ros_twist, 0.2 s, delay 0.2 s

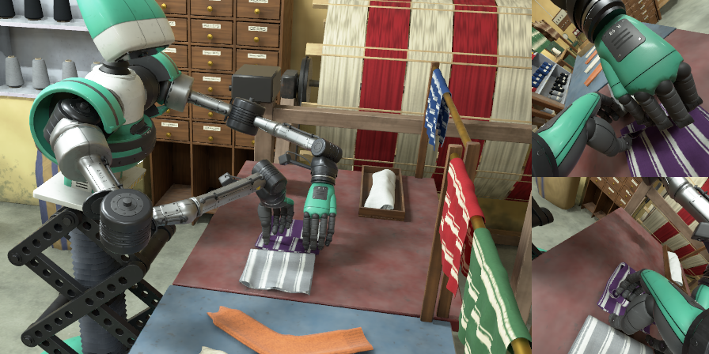R 466 -71 839, 0 0 -100, 1 100 0, 40, tips 15 19 124, 21 74 125, 4 74 125, -13 75 122, -28 76 109. L 569 -70 836, -1 -3 -100, 0 100 -3, 40, tips 15 -19 125, 21 -75 126, 4 -75 125, -12 -75 121, -28 -76 109. Base. Camera 662 -1303 1513, -15 91 -39, 98 18 3

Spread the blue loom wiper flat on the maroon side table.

right_twist: {linear: {x: 0.002, y: -0.045, z: -0.003}, angular: {x: -0.11, y: -0.02, z: 0.00}}
right_gripper: {position: 0.040}
right_thumb: {thumb_x: 0.000, thumb_y: 0.000, thumb_z: 0.000}
right_index: {index_x: 0.000, index_y: 0.000, index_z: 0.000}
right_middle: {middle_x: 0.000, middle_y: 0.000, middle_z: 0.000}
right_ring: {ring_x: 0.000, ring_y: 0.000, ring_z: 0.000}
right_little: {little_x: 0.000, little_y: 0.000, little_z: 0.000}
left_twist: {linear: {x: 0.001, y: -0.046, z: -0.001}, angular: {x: -0.15, y: 0.02, z: 0.00}}
left_gripper: {position: 0.040}
left_thumb: {thumb_x: 0.000, thumb_y: 0.000, thumb_z: 0.000}
left_index: {index_x: 0.000, index_y: 0.000, index_z: 0.000}
left_middle: {middle_x: 0.000, middle_y: 0.000, middle_z: 0.000}
left_ring: {ring_x: 0.000, ring_y: 0.000, ring_z: 0.000}
left_little: {little_x: 0.000, little_y: 0.000, little_z: 0.000}
cmd_vel: {linear: {x: 0.000, y: 0.000}, angular: {z: 0.00}}
